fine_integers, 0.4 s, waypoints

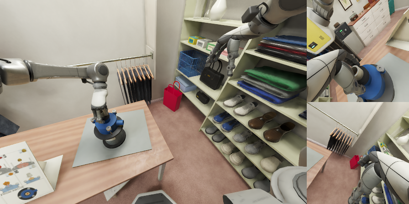R 499 -324 527, 0 0 -100, 100 0 0, 104, tips 9 -10 133, 25 112 135, 7 113 135, -11 113 131. L 540 215 262, 0 1 -100, 100 -3 0, 66, tips 12 -10 134, 26 -92 136, 7 -92 136, -11 -44 71. Base. Camera 139 -12 699, 73 -10 -68, -13 -99 0
49947,-32365,52705,-22191,-22196,3,10370,876,-996,13308,2489,11224,13492,652,11267,13535,-1138,11307,13135,53978,21475,26165,-22497,-21847,-88,6602,1193,-1012,13420,2572,-9224,13590,722,-9246,13593,-1083,-4370,7146,0,0,0

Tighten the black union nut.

49894,-32347,52735,-22189,-22188,1,10370,876,-994,13308,2491,11222,13493,654,11266,13535,-1140,11305,13135,53811,21612,26148,-10730,-29550,-64,6638,1190,-1009,13420,2555,-9240,13588,723,-9227,13591,-1084,-4341,7080,-1,-6,0
